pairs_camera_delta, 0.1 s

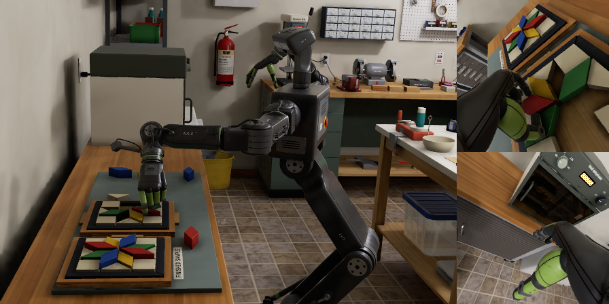R 147 -288 2511, -3 97 25, -100 -4 5, 96, tips 15 -12 123, 21 106 124, 4 106 125, -13 107 122, -28 104 102. L -225 168 1596, -2 97 24, -9 -25 97, 21, tips 17 -22 106, 17 -72 107, 6 -45 63, -10 -42 56, -22 -41 51. Base. Camera 615, 4 -97 -25

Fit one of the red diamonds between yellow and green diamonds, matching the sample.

R: position x=+0 y=+0 z=+0 rotation rx=-0.1 ry=+0.0 rz=+0.0 thumb thumb_x=+0 thumb_y=+0 thumb_z=+0 | L: position x=-1 y=-8 z=+0 grip=+1 thumb thumb_x=+0 thumb_y=+1 thumb_z=+0 index index_x=+0 index_y=+0 index_z=+0 middle middle_x=+0 middle_y=+0 middle_z=+1 ring ring_x=+0 ring_y=+0 ring_z=+1 little little_x=+1 little_y=+0 little_z=+1 | base forward=+0 left=+0 turn_left=+0.0
